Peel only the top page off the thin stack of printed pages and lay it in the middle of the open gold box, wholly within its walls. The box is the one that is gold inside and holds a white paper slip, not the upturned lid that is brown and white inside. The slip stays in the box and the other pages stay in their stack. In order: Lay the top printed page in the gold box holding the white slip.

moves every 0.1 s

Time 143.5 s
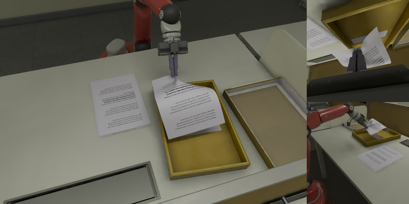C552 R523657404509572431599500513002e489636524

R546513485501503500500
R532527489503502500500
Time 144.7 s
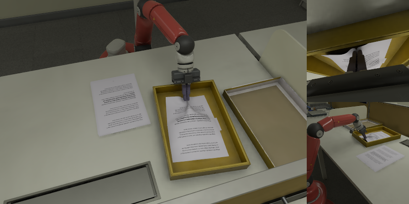C552 R538688399509586451598500517002e493641506

hold
hold
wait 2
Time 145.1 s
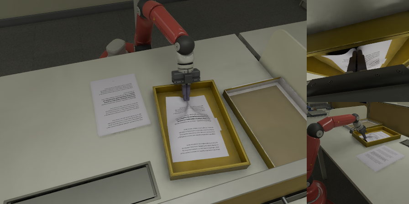C552 R538688399509586451599500517002e493641506

hold
R499498501
hold
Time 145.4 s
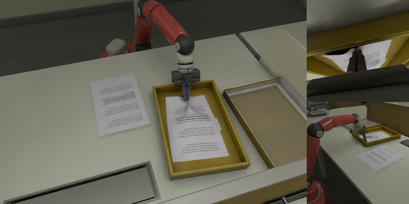C552 R538688399509586451599500517002e493641506

hold
hold
R500499501500500500523
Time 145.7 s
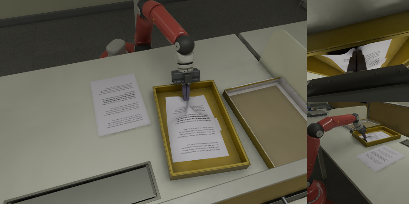C552 R538688399509586451599500517002e493641506

hold
hold
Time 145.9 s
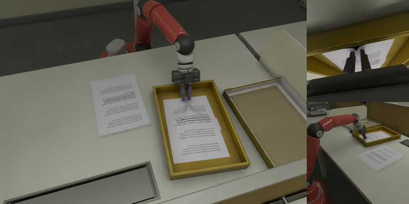C552 R538688399509587451599500517022e493641506

hold
R499495502500500500517
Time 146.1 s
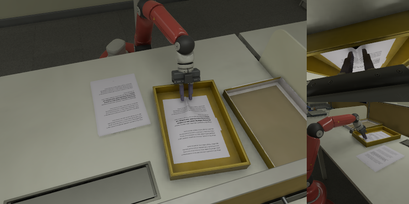C552 R538688399509587451599500517025e493641506

R498490504
R496480509500500500525
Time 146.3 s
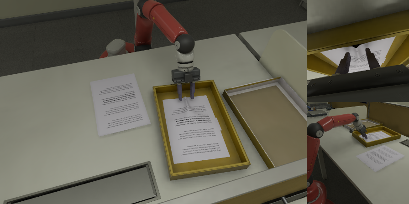C552 R538686400509587451598500517042e493641506

R494468515
R491459522500500500531
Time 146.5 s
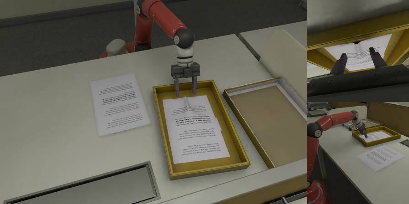C552 R537682402509587451599500517062e493640509

R489457528
R488459531500500500527
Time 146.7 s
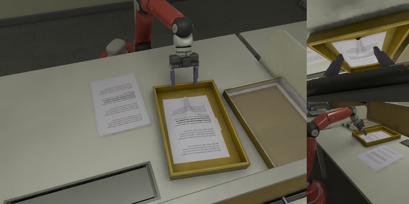C552 R535671408509587451599500517086e492638514

R488463532
R489472527500500500510
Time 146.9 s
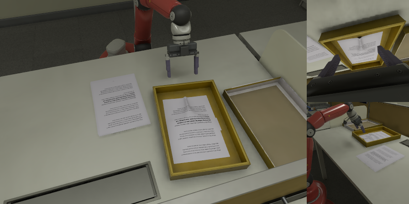C552 R532663415509587451598500517104e490637519

R492481518
R495490509
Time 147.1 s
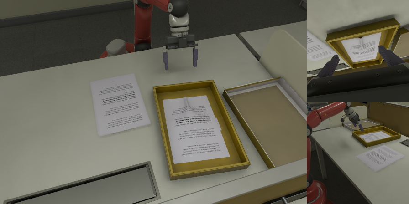C552 R531659419509586450598500517110e490636523

R498496504
hold
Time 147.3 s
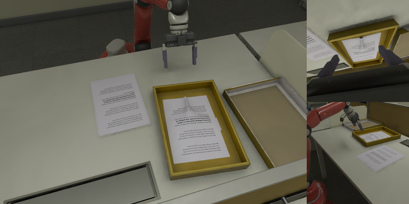C552 R530658420509587451598500517110e489636523

hold
hold
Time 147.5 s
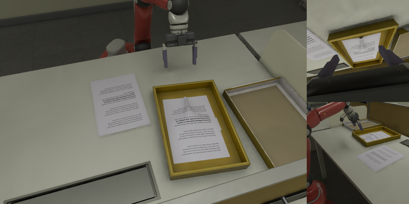C552 R530658420509587451598500517110e489636523

hold
hold
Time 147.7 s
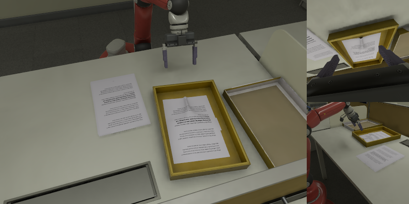C552 R530658420509587451598500517110e489636523

hold
hold
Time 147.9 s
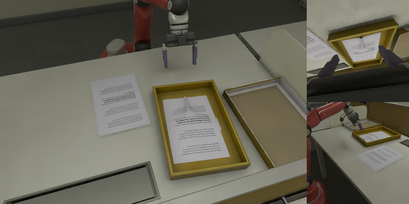C552 R530658420509587451598500517110e489636523

hold
hold
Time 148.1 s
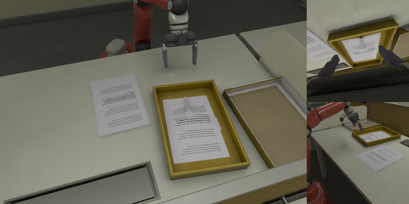C552 R530658420509587451598500517110e489636523

done
